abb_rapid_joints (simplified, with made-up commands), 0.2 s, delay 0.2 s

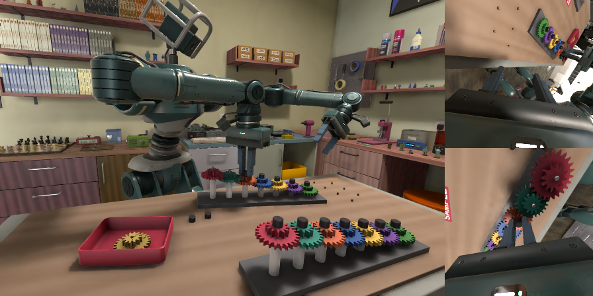R joints 89 40 -91 105 -91 88 -20, 446 -147 97, 0 1 -100, -100 8 0, 15. L joints 89 16 -104 18 141 -104 -25, 585 181 135, -33 -59 -74, -38 -64 67, 60. Torso joints 427. Base. Camera 697 -660 278, -53 82 -20, 84 54 2
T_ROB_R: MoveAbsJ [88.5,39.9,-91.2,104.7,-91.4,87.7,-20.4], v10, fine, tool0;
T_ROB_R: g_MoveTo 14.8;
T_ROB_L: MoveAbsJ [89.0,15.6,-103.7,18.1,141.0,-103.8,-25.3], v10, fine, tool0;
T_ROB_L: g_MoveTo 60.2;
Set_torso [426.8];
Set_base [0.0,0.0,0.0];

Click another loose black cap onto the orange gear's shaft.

T_ROB_R: MoveAbsJ [88.7,40.0,-90.9,104.8,-91.2,88.0,-20.3], v10, fine, tool0;
T_ROB_R: g_MoveTo 0.0;
T_ROB_L: MoveAbsJ [89.1,16.0,-103.7,18.9,141.0,-103.5,-25.0], v20, fine, tool0;
Set_torso [427.7];
Set_base [-0.2,-0.1,0.0];
